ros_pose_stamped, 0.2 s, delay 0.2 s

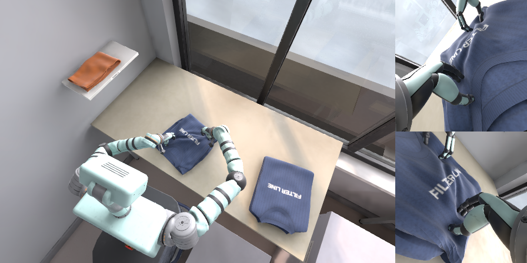R 612 -97 19, 1 2 -100, 36 93 2, 33, tips 15 15 104, 18 60 105, 4 61 105. L 488 94 18, 3 -1 -100, -97 25 -3, 44, tips 13 -11 105, 18 -68 105, 3 -68 105. Base. Camera 109 -308 1151, 40 21 -89, 41 -91 -3
right_pose: {position: {x: 0.6120, y: -0.0970, z: 0.0195}, orientation: {x: 0.185, y: 0.983, z: 0.012, w: 0.001}}
right_gripper: {position: 0.0330}
right_thumb: {thumb_x: 0.0147, thumb_y: 0.0147, thumb_z: 0.1043}
right_index: {index_x: 0.0178, index_y: 0.0599, index_z: 0.1054}
right_middle: {middle_x: 0.0036, middle_y: 0.0606, middle_z: 0.1048}
left_pose: {position: {x: 0.4879, y: 0.0938, z: 0.0182}, orientation: {x: -0.613, y: 0.790, z: -0.015, w: 0.007}}
left_gripper: {position: 0.0442}
left_thumb: {thumb_x: 0.0128, thumb_y: -0.0109, thumb_z: 0.1045}
left_index: {index_x: 0.0178, index_y: -0.0678, index_z: 0.1050}
left_middle: {middle_x: 0.0035, middle_y: -0.0677, middle_z: 0.1052}
base: {forward: 0.0000, left: 0.0000, turn_left: 0.000}

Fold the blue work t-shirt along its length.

right_pose: {position: {x: 0.6293, y: -0.0838, z: 0.0159}, orientation: {x: 0.105, y: 0.994, z: 0.014, w: 0.000}}
right_gripper: {position: 0.0308}
right_thumb: {thumb_x: 0.0132, thumb_y: 0.0175, thumb_z: 0.1041}
right_index: {index_x: 0.0179, index_y: 0.0601, index_z: 0.1054}
right_middle: {middle_x: 0.0036, middle_y: 0.0609, middle_z: 0.1048}
left_pose: {position: {x: 0.4746, y: 0.0842, z: 0.0145}, orientation: {x: -0.675, y: 0.738, z: -0.008, w: 0.006}}
left_gripper: {position: 0.0431}
left_thumb: {thumb_x: 0.0135, thumb_y: -0.0104, thumb_z: 0.1046}
left_index: {index_x: 0.0178, index_y: -0.0668, index_z: 0.1050}
left_middle: {middle_x: 0.0037, middle_y: -0.0653, middle_z: 0.1055}
